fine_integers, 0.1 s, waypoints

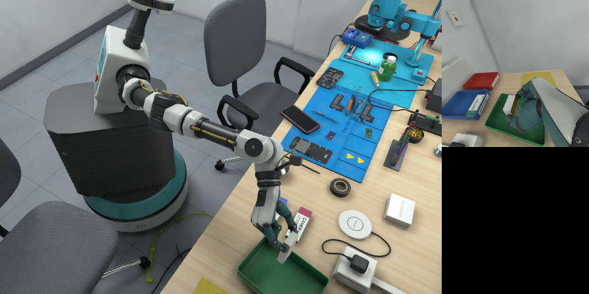R 452 -869 146, 42 -60 -68, -82 -58 1, 21, tips 15 22 124, 15 69 125, 6 45 63, -10 43 56, -22 41 51. Camera 215 -1191 911, 15 64 -75, 97 -23 -1
45165,-86868,14571,22890,-11802,9998,2060,1529,2166,12408,1521,6935,12545,619,4516,6299,-995,4303,5592,-2178,4147,5134

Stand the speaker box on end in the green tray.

45624,-87216,12555,22883,-11805,9997,474,1618,3235,12243,1687,5774,12245,623,4443,6285,-1025,4245,5609,-2114,4057,5209
